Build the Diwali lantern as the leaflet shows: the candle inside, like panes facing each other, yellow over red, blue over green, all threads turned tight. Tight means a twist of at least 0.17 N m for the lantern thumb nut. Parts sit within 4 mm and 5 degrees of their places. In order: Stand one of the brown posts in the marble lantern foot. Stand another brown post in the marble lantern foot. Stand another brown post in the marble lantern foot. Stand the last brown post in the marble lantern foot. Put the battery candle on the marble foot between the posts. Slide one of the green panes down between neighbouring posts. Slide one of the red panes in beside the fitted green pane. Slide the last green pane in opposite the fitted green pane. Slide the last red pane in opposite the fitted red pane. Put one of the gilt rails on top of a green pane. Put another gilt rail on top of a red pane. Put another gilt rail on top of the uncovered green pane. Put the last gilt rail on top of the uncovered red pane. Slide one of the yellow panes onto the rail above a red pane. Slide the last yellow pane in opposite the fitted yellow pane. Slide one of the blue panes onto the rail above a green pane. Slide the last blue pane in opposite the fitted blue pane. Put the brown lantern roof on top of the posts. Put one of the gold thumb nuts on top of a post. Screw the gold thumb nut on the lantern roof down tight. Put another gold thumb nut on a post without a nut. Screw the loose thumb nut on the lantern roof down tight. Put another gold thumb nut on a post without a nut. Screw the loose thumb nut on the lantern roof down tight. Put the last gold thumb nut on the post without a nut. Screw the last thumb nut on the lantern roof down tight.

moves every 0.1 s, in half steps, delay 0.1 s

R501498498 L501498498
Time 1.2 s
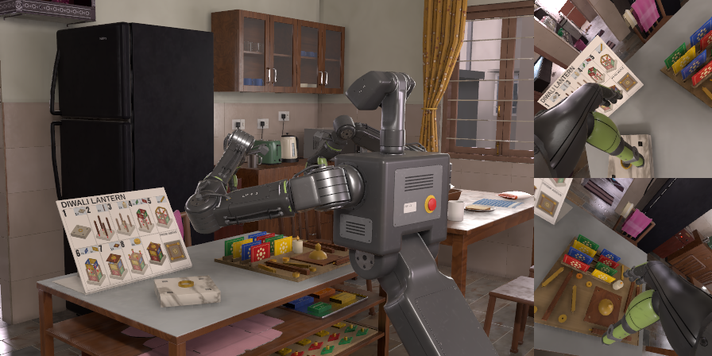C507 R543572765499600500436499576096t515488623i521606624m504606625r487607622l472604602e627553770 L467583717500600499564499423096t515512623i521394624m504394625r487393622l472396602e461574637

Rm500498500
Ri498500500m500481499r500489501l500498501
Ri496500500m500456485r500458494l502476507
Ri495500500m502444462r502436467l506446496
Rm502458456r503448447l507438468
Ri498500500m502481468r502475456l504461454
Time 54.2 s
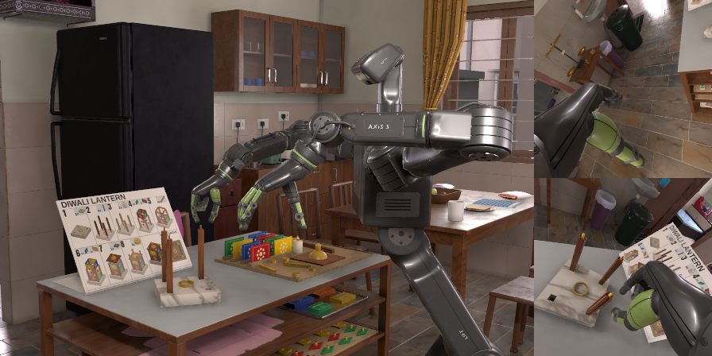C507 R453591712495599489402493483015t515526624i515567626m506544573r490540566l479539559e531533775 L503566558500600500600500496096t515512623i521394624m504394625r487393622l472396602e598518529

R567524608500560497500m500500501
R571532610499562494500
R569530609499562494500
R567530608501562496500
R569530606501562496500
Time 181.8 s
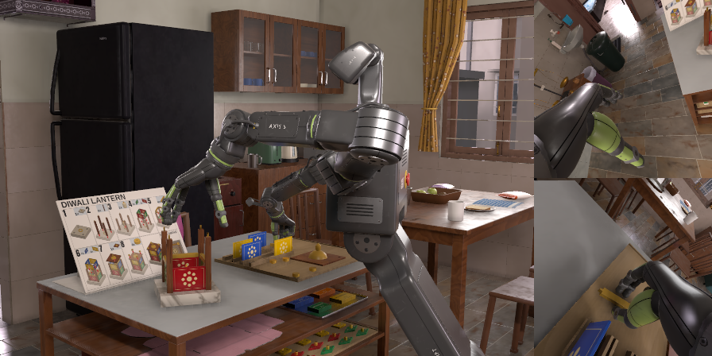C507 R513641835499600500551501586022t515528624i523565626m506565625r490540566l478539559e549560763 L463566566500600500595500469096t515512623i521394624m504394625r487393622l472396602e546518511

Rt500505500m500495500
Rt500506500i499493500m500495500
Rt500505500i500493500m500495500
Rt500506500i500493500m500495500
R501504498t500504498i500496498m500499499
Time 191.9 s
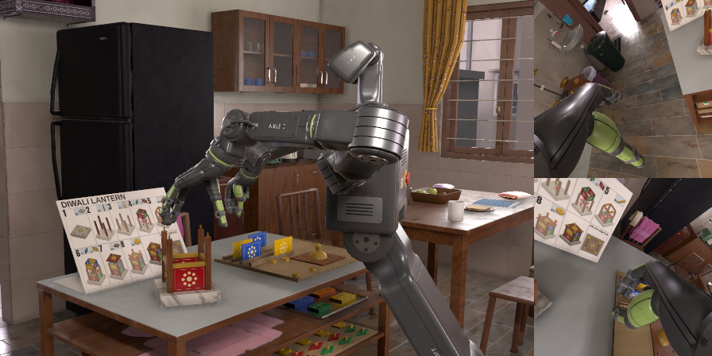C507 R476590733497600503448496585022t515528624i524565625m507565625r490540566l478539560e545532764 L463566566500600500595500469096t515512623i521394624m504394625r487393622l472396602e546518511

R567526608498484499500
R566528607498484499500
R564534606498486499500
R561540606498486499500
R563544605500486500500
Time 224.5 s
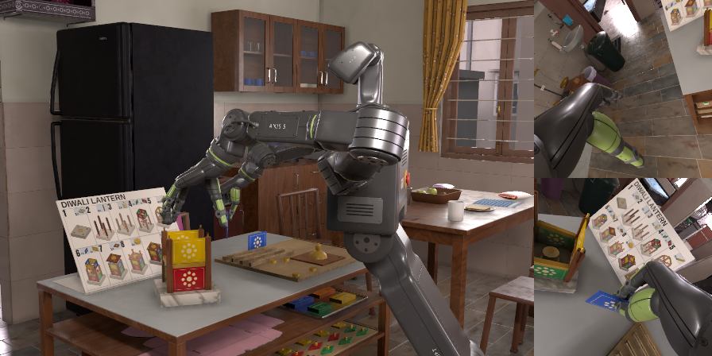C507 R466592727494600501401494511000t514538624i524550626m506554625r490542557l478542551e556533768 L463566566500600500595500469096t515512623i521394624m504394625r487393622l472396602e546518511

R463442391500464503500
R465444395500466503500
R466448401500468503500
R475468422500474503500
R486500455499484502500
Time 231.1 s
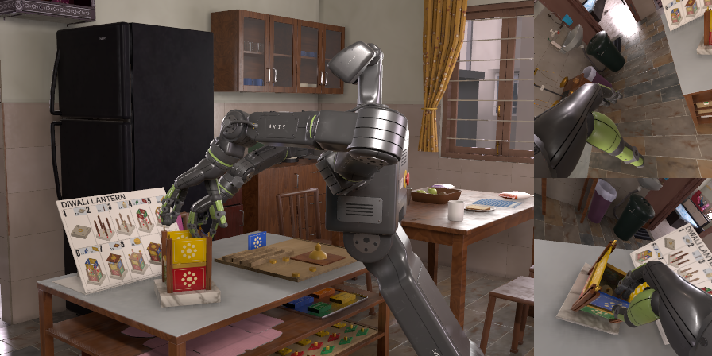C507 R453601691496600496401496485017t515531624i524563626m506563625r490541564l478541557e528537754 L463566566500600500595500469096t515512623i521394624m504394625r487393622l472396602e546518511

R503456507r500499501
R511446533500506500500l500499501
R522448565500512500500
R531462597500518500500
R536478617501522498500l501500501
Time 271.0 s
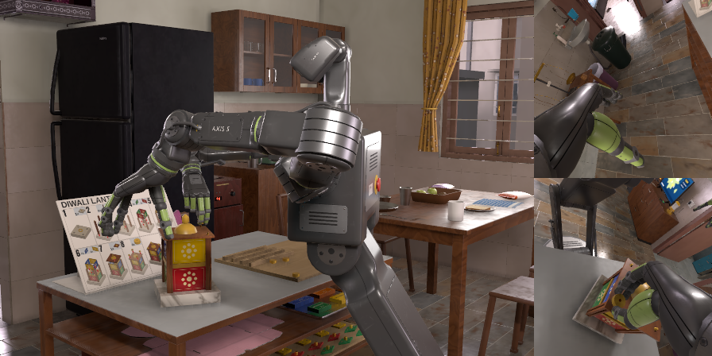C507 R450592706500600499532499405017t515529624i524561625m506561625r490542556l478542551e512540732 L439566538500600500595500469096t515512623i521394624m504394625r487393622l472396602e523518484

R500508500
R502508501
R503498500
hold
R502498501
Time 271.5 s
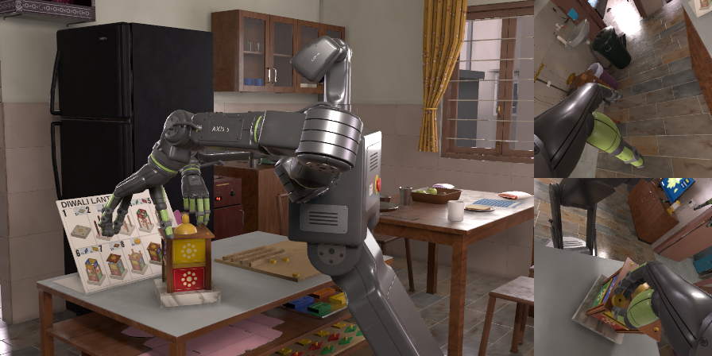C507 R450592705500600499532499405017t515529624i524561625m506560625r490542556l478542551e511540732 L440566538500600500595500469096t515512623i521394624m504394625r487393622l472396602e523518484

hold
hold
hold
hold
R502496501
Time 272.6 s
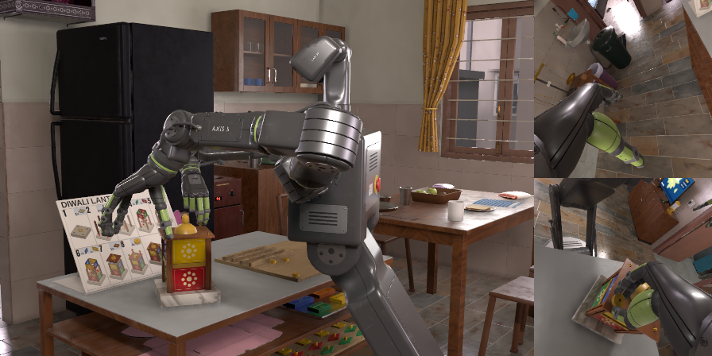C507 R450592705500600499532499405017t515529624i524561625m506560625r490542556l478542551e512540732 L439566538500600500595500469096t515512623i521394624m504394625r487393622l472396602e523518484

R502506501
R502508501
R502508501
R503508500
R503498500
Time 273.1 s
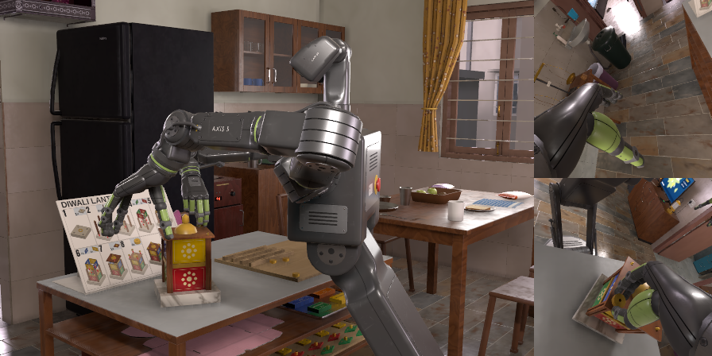C507 R449593705500600499532499405017t515529624i524561625m506560625r490542556l478542551e511541731 L439566538500600500595500469096t515512623i521394624m504394625r487393622l472396602e523518484

hold
Ri498492497m500494497r500501500
hold
hold
hold
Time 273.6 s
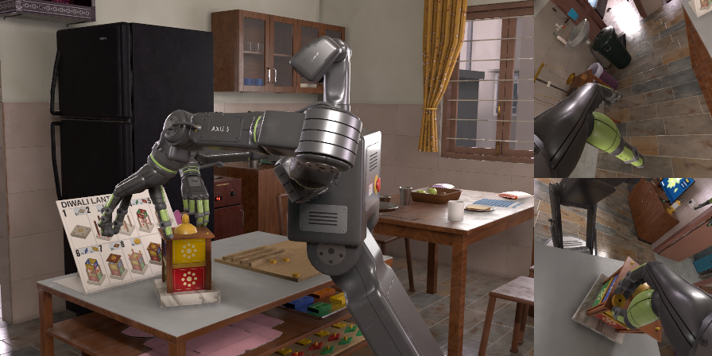C507 R449593705500600499532499405017t515528624i524560625m506560625r490543556l478542551e511541731 L439566538500600500595500469096t515512623i521394624m504394625r487393622l472396602e523518484

R502498501500502500500i498493498m500495498
R502498501502516501500t502515496i498492498m500494497
R503498502500536503500t502516496m500493497
R504498501500562503500i499491497
R504498501500584500500e573496536
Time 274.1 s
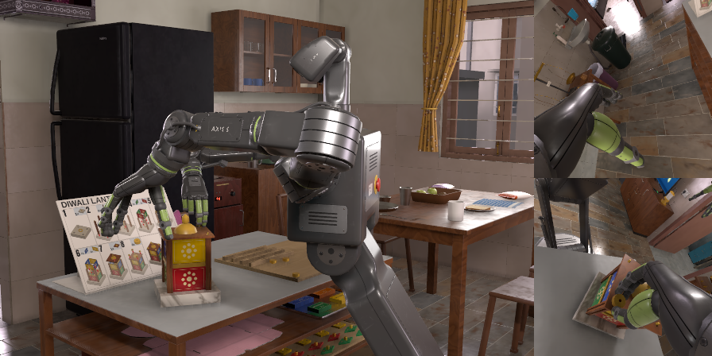C507 R449593705499600500519500402017t515528624i523561625m507560625r490543556l478542551e515541733 L439566538500600500595500469096t515512623i521394624m504394625r487393622l472396602e523518484

R503498502500600500500
R503498502500606503500
R504498501500598503500e578478519
R503498500499586502500
R503498500499580502500
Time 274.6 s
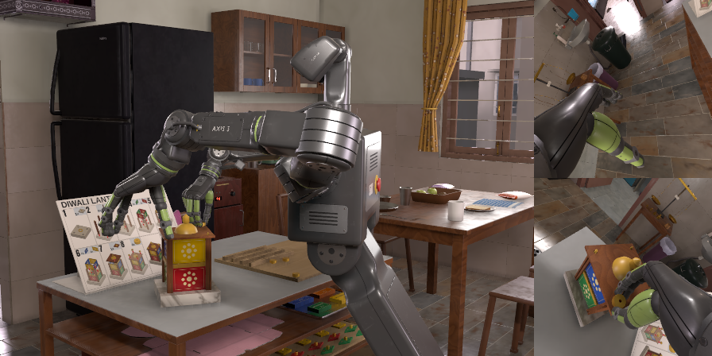C507 R450593706500600501437500422017t515528625i524560625m507560625r490543556l478542551e536538741 L440566538500600500595500469096t515512623i521394624m504394625r487393622l472396602e523518484

R503498500499576502500
R503498500499572502500
R501498498500570500500e503482500
R501498498500574500500
R500498500500578500500
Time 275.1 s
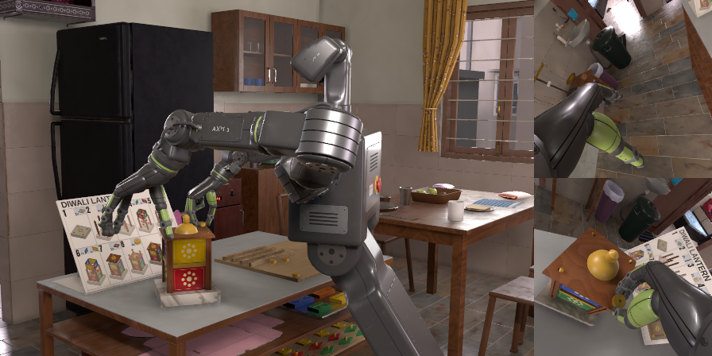C507 R450593706499600500402499481017t514528625i524560625m507560625r490543556l478542551e543534742 L440566538500600500595500469096t515512623i521394624m504394625r487393622l472396602e522518484

R500498500500582500500t503517495m499493497e463488493
R501500498500592500500
R501498498501604498500
R500498500501610498500e397486465
R500500500501612498500
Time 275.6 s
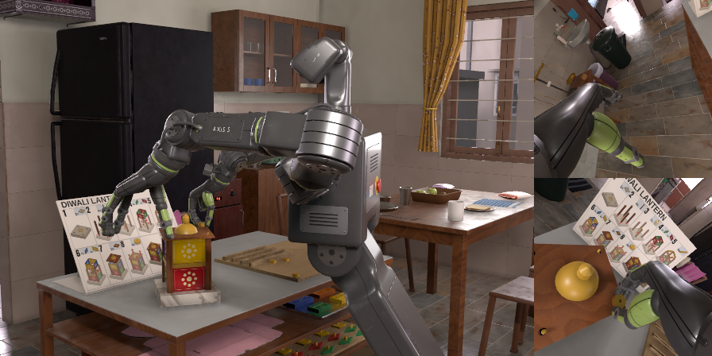C507 R450593706499600499420500560017t515528624i524560625m507560625r490543556l478542551e530532739 L440566538500600500595500469096t515512623i521394624m504394625r487393622l472396602e522519484

R500500500501614498500
R503498500501616498500e405492444
R504500498500614497500e415462436
R504500498500614497500e426446432
R503498500500616497500e440456437
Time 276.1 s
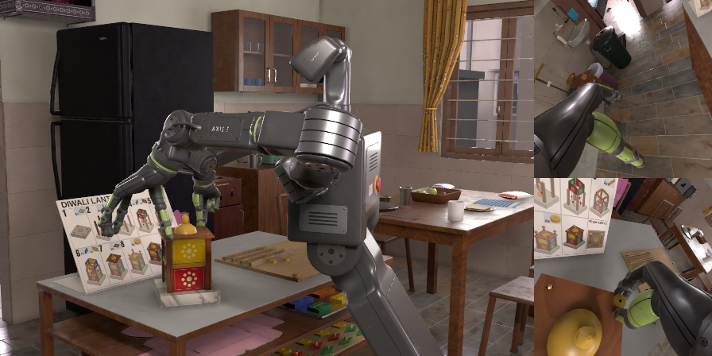C507 R450594705498600499512501599017t515528624i524560625m507560625r490543556l478542551e506527726 L439566538500600500595500469096t515512623i521394624m504394625r487393622l472396602e522518484

R503498500501610498500e454484452
R502498501500570500500
R502498501498526499500
R504498501
R504498501500500500500
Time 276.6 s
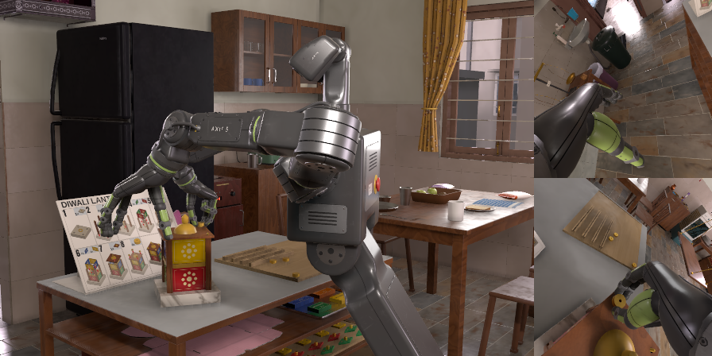C507 R450594705499600500577501564017t515528624i524560625m507560625r490543556l478542551e496523717 L439566538500600500595500469096t515512623i521394624m504394625r487393622l472396602e523518484

hold
hold
R500498500500488500500t503514497i499494498m500494498
R502498501500474500500t501505499i499498499m500498499
R504498501500446500500t500499500i500501500m500501500e516482509
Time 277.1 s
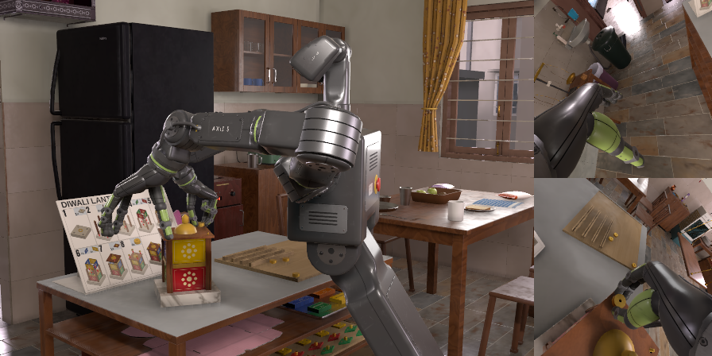C507 R450594705499600500574501567017t515528624i524560625m507560625r490543556l478542551e496523717 L439566538500600500595500469096t515512623i521394624m504394625r487393622l472396602e523518484

R504498501499420502500t499497500i500502500m500503500
R503498502500400500500t499495500i500504500m500506500
R503498502500388500500t499494500i500508500m500509501r500500503l500499501e553478539
R502498501500382500500i500508500r500500504l501498505
R503498500500382500500t500500499i500504500r500499503l500498504e582506557
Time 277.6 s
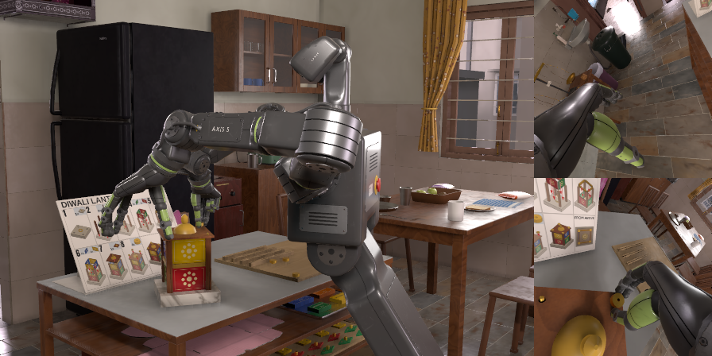C507 R450594705499600500506500600027t515523625i524566625m507566625r490543557l478542551e505517723 L439566538500600500595500469096t515512623i521394624m504394625r487393622l472396602e523518484

R504500501500382500500t500502500r500498506l501498506
R503498502497384500500r500499504
R502498504499392502500l501500504
R502498504499398502500r500500502l500500502e588518532
R502498501500410500500
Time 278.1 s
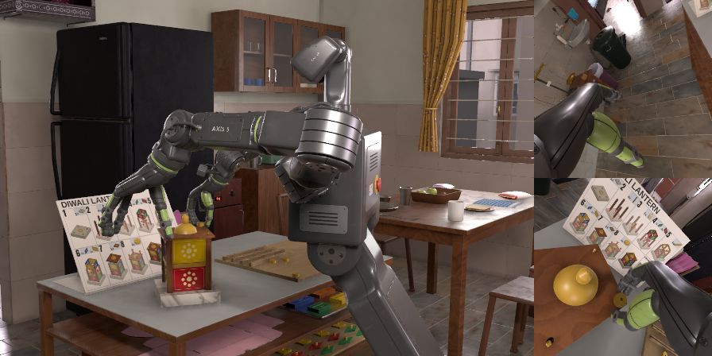C507 R450593705499600500415500552031t515524625i524570625m507570626r490542564l479539558e530522737 L440566538500600500595500469096t515512623i521394624m504394625r487393622l472396602e523518484

R499498502499426502500
R500500503497436500500r500499501
R499498504498440499500
R499498504500438500500r500499501e508526506
R499498502499436502500e506546509
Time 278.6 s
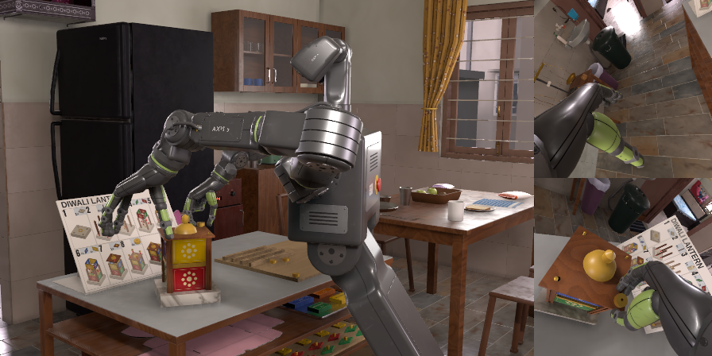C507 R450593705500600500401500484031t515524625i524570625m507570626r490541566l478539559e540524740 L440566538500600500595500469096t515512623i521394624m504394625r487393622l472396602e523518484

R502500501499436502500
R502498501500434500500
R500498500500426500500
R501498498500418500500
R501500498500410500500
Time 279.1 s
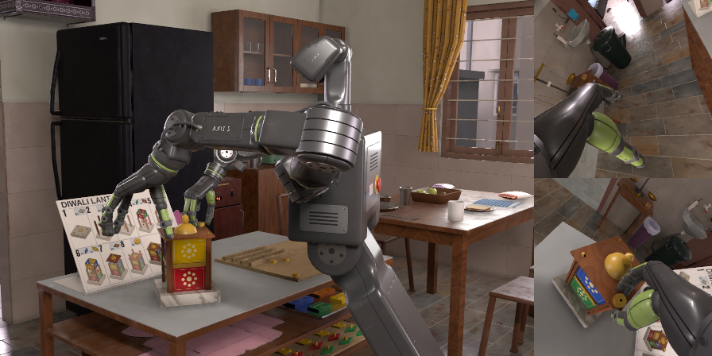C507 R450593706500600500429500429031t515524625i524570625m507570626r490540566l478539559e537533741 L440566538500600500595500469096t515512623i521394624m504394625r487393622l472396602e523518484

R500498500500396500500e417514475
R500498500500386500500
R500498497500382500500e395504451
R501500498500380500500
R503498500503380500500e410496440
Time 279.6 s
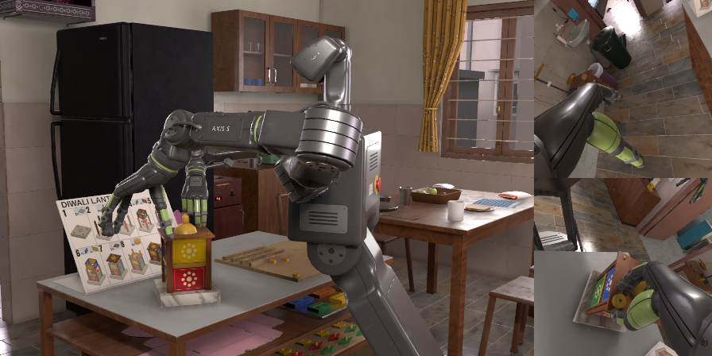C507 R450593705499600499519500402031t515524625i524570625m507570626r490540566l478539559e515536733 L439566538500600500595500469096t515512623i521394624m504394625r487393622l472396602e523518484

R503498500503400500500
R502496501503446500500
hold
hold
hold
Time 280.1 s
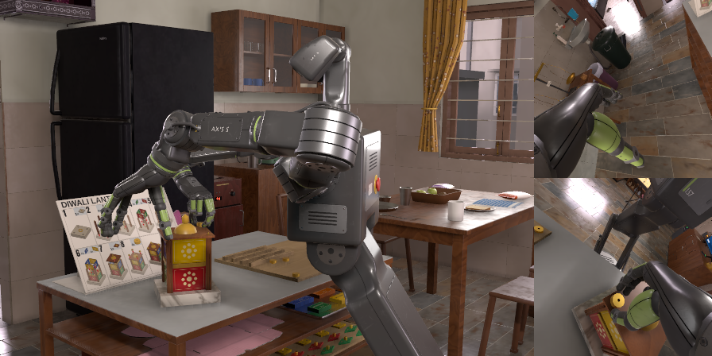C507 R449593705499600499577500437031t515524625i524570625m507570626r490540566l478539559e501536724 L439566538500600500595500469096t515512623i521394624m504394625r487393622l472396602e523518484

hold
R502500501500506500500t500504500i500496500m500496500
R503500502500514500500t500506500i500495500m500494500
R503498502500522500500i500495500m500494500
R503498502500532500500t500505500i500495500m500494500
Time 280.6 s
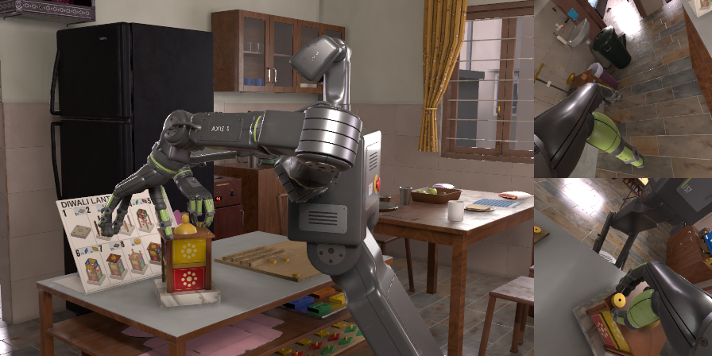C507 R449594705499600500574500433025t515527625i524567625m507567626r490540566l478539559e501537724 L439566538500600500595500469096t515512623i521394624m504394625r487393622l472396602e523518484

R503500502500558500500t500503500i500497500m500498500e537496527
R503500502499582502500t501506498i499497499m499497498r500500499
R502498504499600502500t502512496i499496498m499495497r500500497l501501498
R503498502500612500500t503516495i499494498m499493497e597494550
R503498502500616500500r500500497l501501497
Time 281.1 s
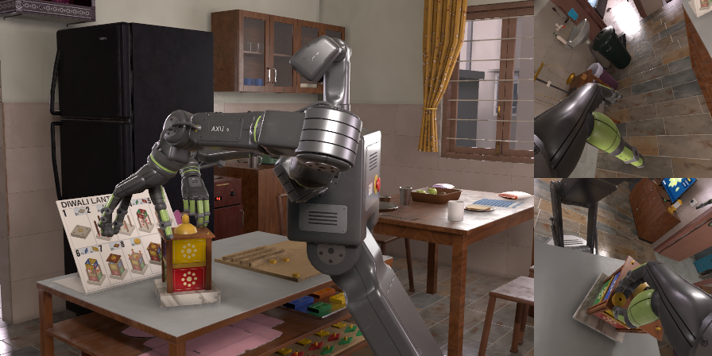C507 R449594706499600500522500402018t514530624i524564625m506563625r490540565l479539559e514537733 L439566538500600500595500469096t515512623i521394624m504394625r487393622l472396602e523518484

R504496501500614503500i499492498m500493497r500500497
R503496500500602503500r500500497l500500498e586484525
R503496500498588503500m500494498r500500497l500500498e562472513
R501496498499580502500r500500497l500500498
R501496498499574502500
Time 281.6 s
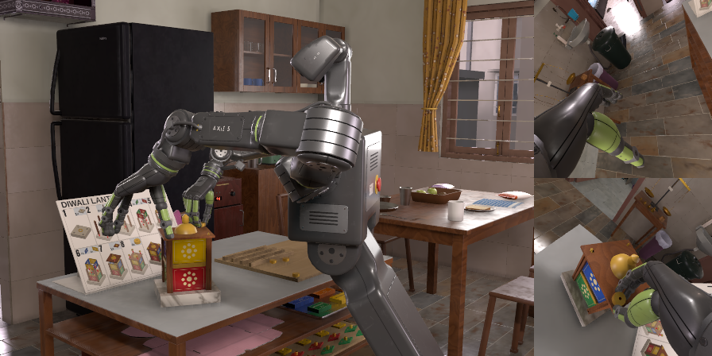C507 R450594706500600500431500427016t514531624i524564625m506561625r490540561l479540555e536532741 L440566538500600500595500469096t515512623i521394624m504394625r487393622l472396602e523518484

R501498498500568503500r500501497l500501498
R503498500500566500500e512496501
R504498498500568500500e508514503
R503498500500572500500r499501499l500501498e496524502
R500498500500574500500
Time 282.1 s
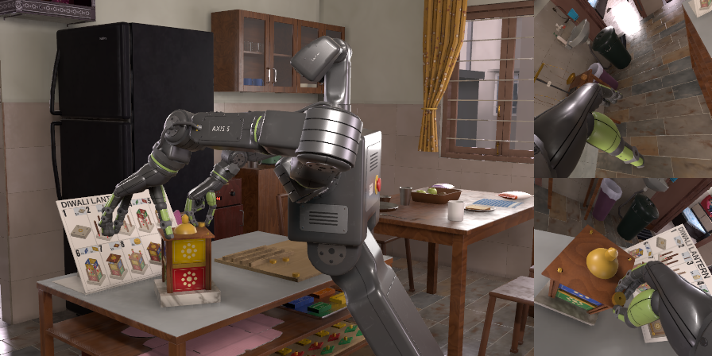C507 R450594706499600500401499484016t514531624i524564625m506561625r490541557l478541552e542530742 L440566538500600500595500469096t515512623i521394624m504394625r487393622l472396602e522518484

R500498500500582500500
R500498500500594500500r500502499
R500498500500604500500
R500498500501612498500e397486465
R501498498501616498500
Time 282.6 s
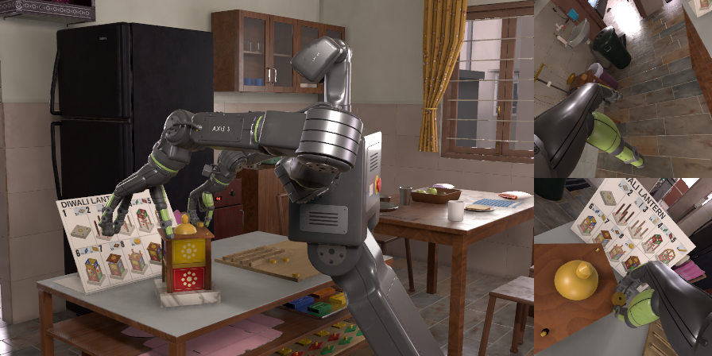C507 R450594706499600499421500561016t514531624i524564625m506561625r490543556l478542551e530532739 L440566538500600500595500469096t515512623i521394624m504394625r487393622l472396602e522518484

R501498498501618498500e394496445
R501498498502618497500e403484440
R503498500501618496500t503514496i498491497e415458433
R504498501501616498500e429452434
R503498502501618498500e445464440
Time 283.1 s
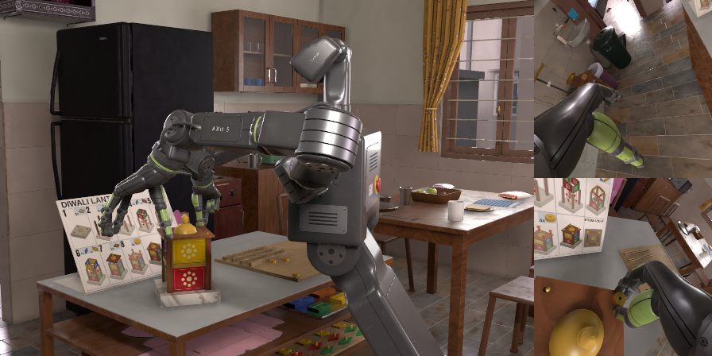C507 R450594705498600499517501599016t514531624i524564625m506561625r490543556l478542551e504526725 L439566538500600500595500469096t515512623i521394624m504394625r487393622l472396602e522518484

R502496501498604499500e458478452
R502496501498558499500
R503496502500518500500
hold
hold
